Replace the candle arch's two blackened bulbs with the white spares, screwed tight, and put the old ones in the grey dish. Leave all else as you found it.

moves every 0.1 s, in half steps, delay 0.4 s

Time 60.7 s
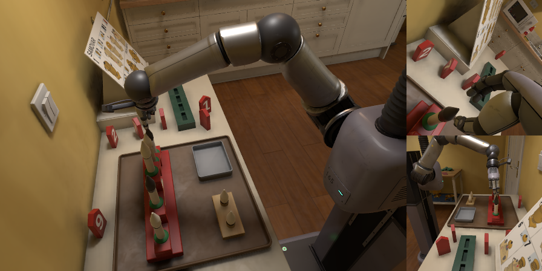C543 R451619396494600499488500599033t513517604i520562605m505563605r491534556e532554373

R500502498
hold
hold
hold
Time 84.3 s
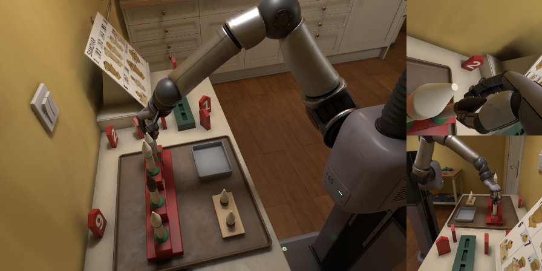C543 R453633397501600500412501547016t514525604i520554605m505552604r492534551e536550392

R502498504498358502500
R502498506498356500500i499492498r500501499
R502498506498354500500
R502498504496356500500
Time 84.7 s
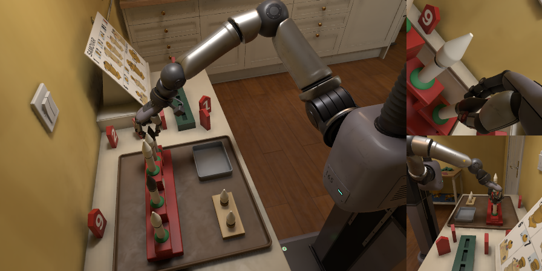C543 R452633396501600501404501472016t512525604i520553605m505553605r492535549e541563425

R502496500496362502500
R502494498494384500500
R502492496496408500500
R502490496498440500500
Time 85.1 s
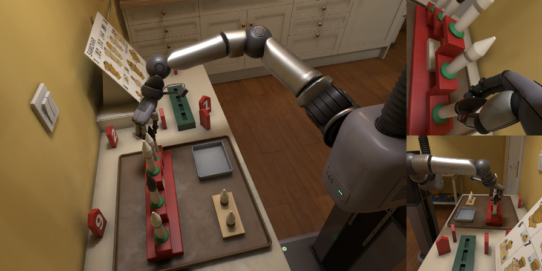C543 R452633397501600502449502414016t512525604i521554606m505553605r492536548e535582435

R504488498t501510497m500494498r500500499
R504490498t501508498i498493498m500495499
hold
hold
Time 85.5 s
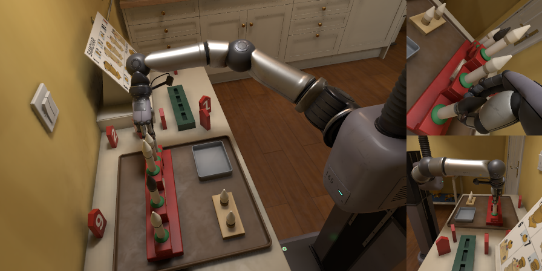C543 R452632397500600500506500400016t512525604i521554606m505553605r492536547e522587424

Rm500496498
hold
hold
R502490498
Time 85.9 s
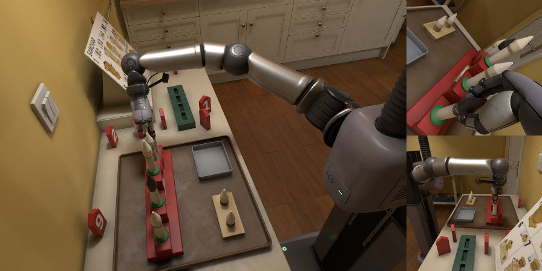C543 R452631397500600500516500401016t512524604i520553606m505552605r492536547e519587420

R504482498
R512476498
R526476498500502500500
R550492498
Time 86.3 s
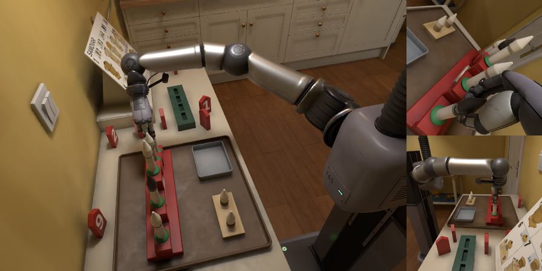C543 R452631397500600500516500401016t512524604i520553606m505552605r492536547e519587420

R572512497
R598534495500502500500e585514597
R618548493500502500500
R634558493500504500500
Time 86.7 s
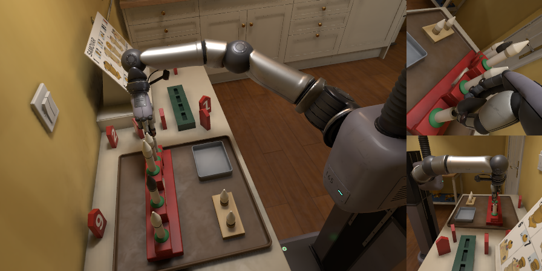C543 R454628396500600500516500401016t512524604i520553606m505552605r492536547e520586421

R642560491t501512497i499492497
R646560489t501513496m500495498
R642558487498500500500t502514496i499492497
R628550487498502500500
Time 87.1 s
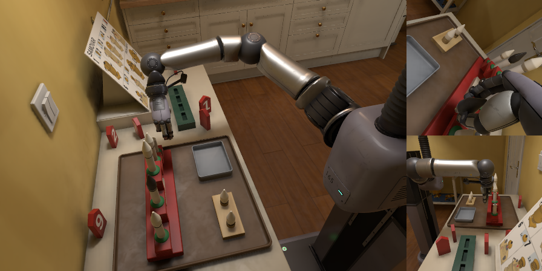C543 R468633397500600501514501401016t512524604i520553606m505552605r492536547e531586434

R610542489
R582530491
R556520493
R532512496
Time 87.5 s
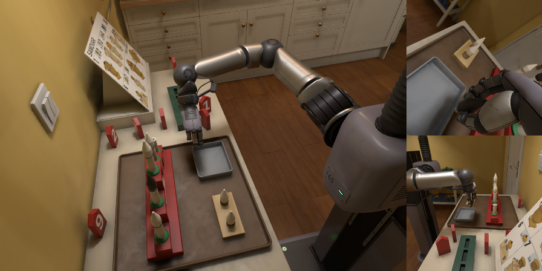C543 R490642396500600500512500401016t512524604i520553605m505552605r492536547e549598448

hold
R506502498
hold
hold
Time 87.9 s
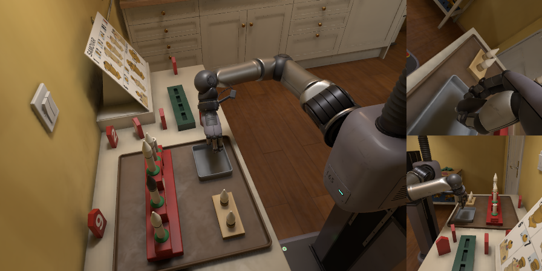C543 R502647395500600500511500401016t513524604i520553605m505552605r492536547e560614452

hold
hold
R500500498
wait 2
R498508498
R498518498
R496530498
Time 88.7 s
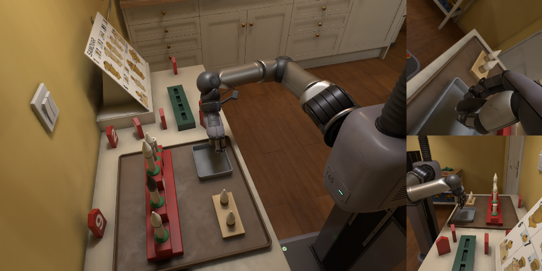C543 R504648395500600500512500401016t513524604i520553605m505552605r492536547e562616452

R496538498
R498540498
R500538498
R500532498
R500524498502502500500
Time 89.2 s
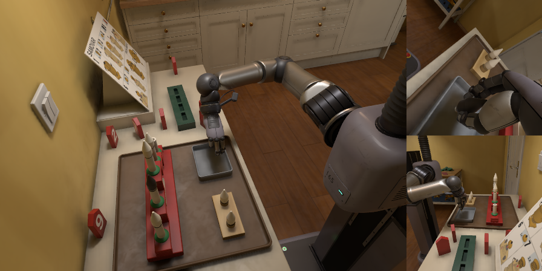C543 R503650394500600500512500401016t513524604i520553605m505552605r492536547e562616452

R500514498
hold
R500502498500500500500
hold
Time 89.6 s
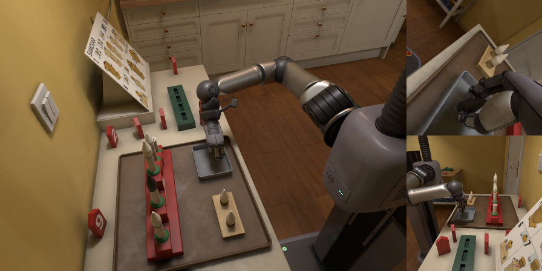C543 R503656394500600500512500401016t513524604i520553605m505552605r492536547e562616452

hold
hold
Rt501510497i499493498m500496498
R500498498500498500500t500503499i499498499m500499499
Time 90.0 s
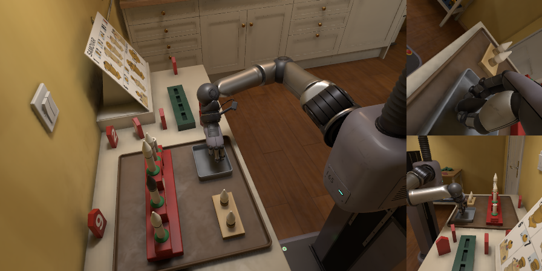C543 R503658394500600500511500401016t513524604i520553605m505552605r492536547e562616452

Rt500499500i500501500m500501500
Rt500498500i500502500m500502500
R500492498500498500500t500497500i500503500m500504500
R502484498t500496500i500504500m500505500
R502468498t500494500i500507500m500508500r500499504
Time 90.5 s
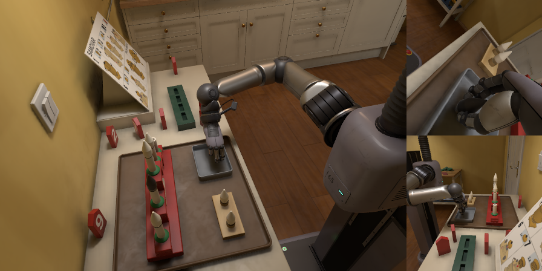C543 R503658394500600500511500401017t513523604i520553605m505552605r492536547e562616452

R504454496t500496500
R518450490r500499504
R536452480r500499505
R558454463
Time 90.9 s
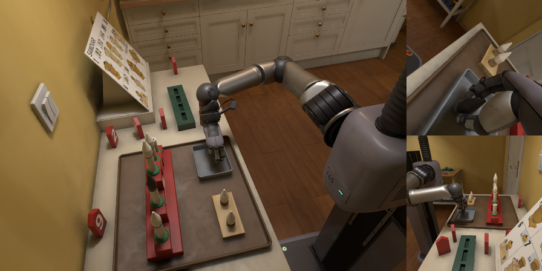C543 R503657394500600500512500401024t512520604i520556605m505556605r492536547e561616452

R570454445r500499504
R569450419500502500500
R555448398
R527448380
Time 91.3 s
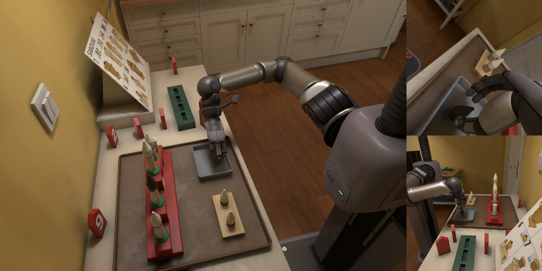C543 R505651393500600500512500401033t512517604i520562605m505562605r492535552e562616452

R499454372
R471470372
R453486378
R447506396
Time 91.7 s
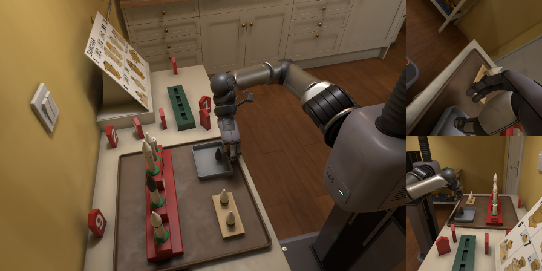C543 R515643383500600500512500401033t512516604i520562605m505562605r492534555e563617452

R451522418
R463526442
R472524464
R484514480
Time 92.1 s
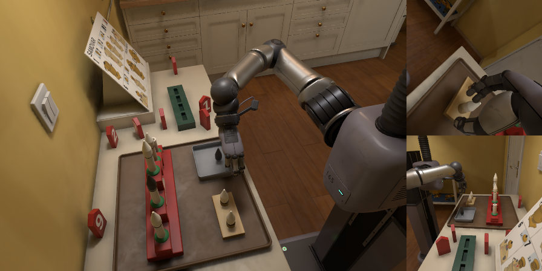C543 R513637365500600501512501401033t512516604i520562605m505562605r492534555e549596448

R492508490
hold
hold
hold
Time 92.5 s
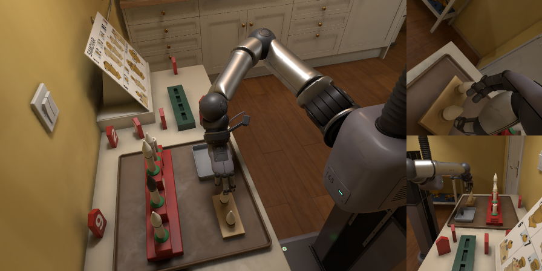C543 R506641354500600500512500401033t512516604i520562605m505562605r492534555e538586439

hold
R502508498t501503500i499499500
R502516496t501508499i499497500m500498500r500500499
R502532496t500503500i500499500m501500500r500501500
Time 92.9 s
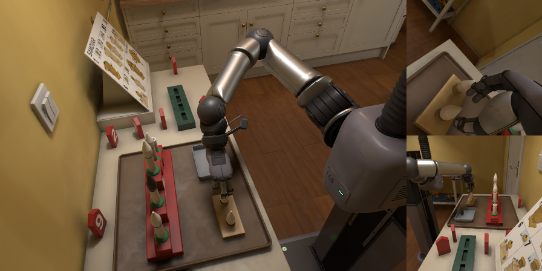C543 R505642353500600500512500401033t512516604i520562605m505562605r492534555e537585438

R500542496t500499500m501499500r500501500
R500548498r500500501
R500548498
R502542500e492518500
R502534500
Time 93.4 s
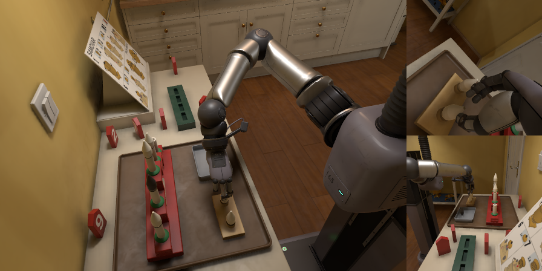C543 R505645353500600500512500401028t513521604i520560605m505561605r492534555e536586438

hold
R500510498
hold
hold
